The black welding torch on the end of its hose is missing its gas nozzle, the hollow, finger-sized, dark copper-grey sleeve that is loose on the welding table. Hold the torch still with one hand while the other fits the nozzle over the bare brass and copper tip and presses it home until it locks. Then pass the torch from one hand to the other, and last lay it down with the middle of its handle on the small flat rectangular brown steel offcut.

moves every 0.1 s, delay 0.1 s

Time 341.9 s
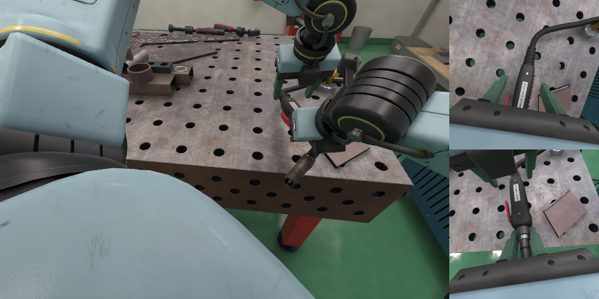C545 R543570330504577563600494500024e593534242 L542565362503594535600496501068e471489346

L464479521
L456484524e452512503
L455488523e453518503
L462491519e461517501
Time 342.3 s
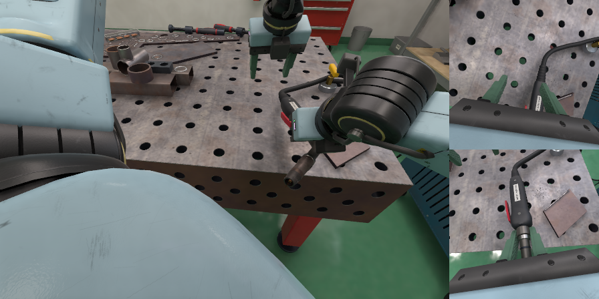C545 R543570330504577563600494500024e593534242 L526557371504594534600496501068e454491346

L473494513e474512499
L484496508e486507499
Le495503500
hold
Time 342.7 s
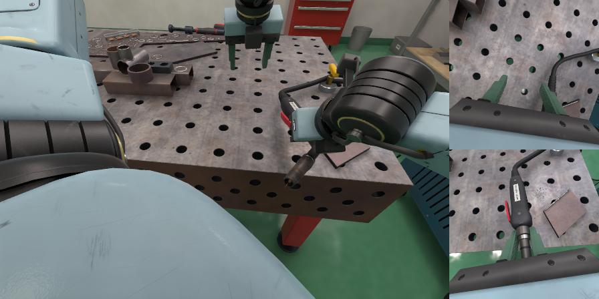C545 R543570330504577563600494500024e593534242 L516554376504594535600496501068e441497347

L500500499
hold
hold
R504498499502498501500
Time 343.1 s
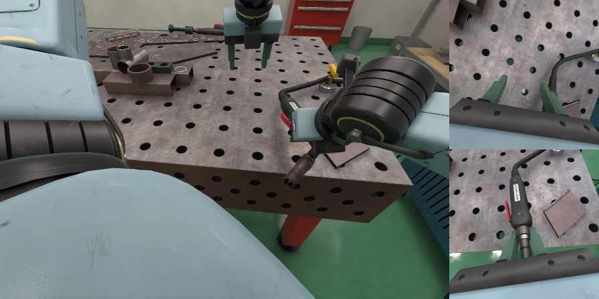C545 R543570330504578563600494500024e593534242 L516555376503594535600496501068e441497347

R511499498503496501500
R520501497503493501500
R528503497503491501500
R535504497504490502500
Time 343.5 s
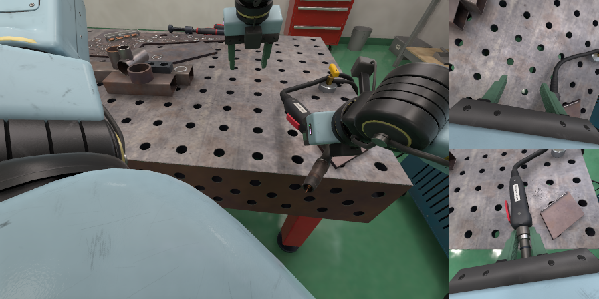C545 R550571330499577564600495508024e597536238 L516554376503594535600496501068e441497347

R539504496504489502500
R540504496504488502500
R540504496505488502500
R541505496505488501500
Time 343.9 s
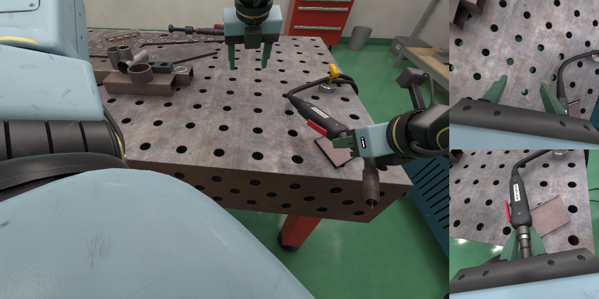C545 R566574328485574565597498525024e606540226 L516555376503594535600496501068e441497347

R541506495504489501500
R538505496504490501500
R534506497505492502500
R526508498505494502500
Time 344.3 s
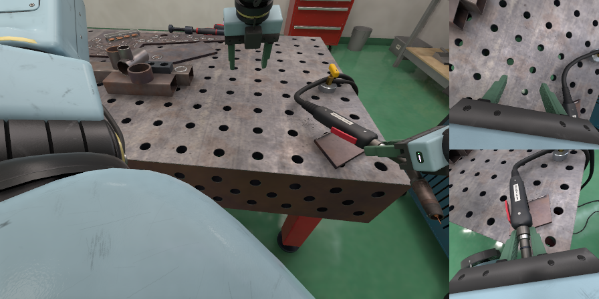C545 R583577327471571565591499542024e610544218 L516554376503594535600496501068e441497347

R517510498505497502500
R508511499505499502500
R503512499506500502500
R500513499506500503500
